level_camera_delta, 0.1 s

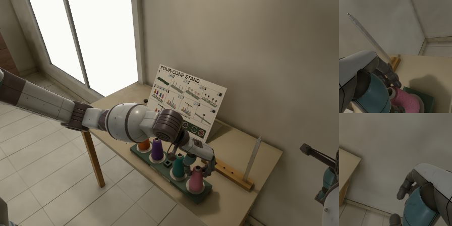R 457 547 344, 0 100 -1, 79 1 61, 20, tips 24 30 133, 25 87 135, 9 54 93. L 117 672 504, -1 100 0, -99 -1 -11, 36, tips 21 -27 153, 34 -84 154, 9 -83 154. Base. Camera 789, 1 61 79, 100 -1 0

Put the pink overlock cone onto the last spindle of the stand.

R500500500500500500501t500499500i500500500m500500499 L500486500500500500512t500507500i500492500m500491500 B500500500
